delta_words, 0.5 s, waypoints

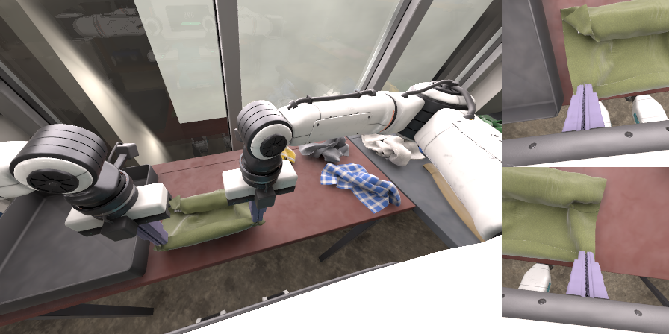R 15 395 185, -1 100 0, 97 1 24, 2. L -207 394 130, 0 100 0, 97 0 25, 2. Base. Head -14 49. Camera 1276, 0 75 66, 100 0 0

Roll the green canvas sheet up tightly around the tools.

R right 8 down 47 near 33 tipnear 3 tipright 1 close 2 L right 9 down 46 near 33 tipnear 2 tipright 1 close 2 B500500500
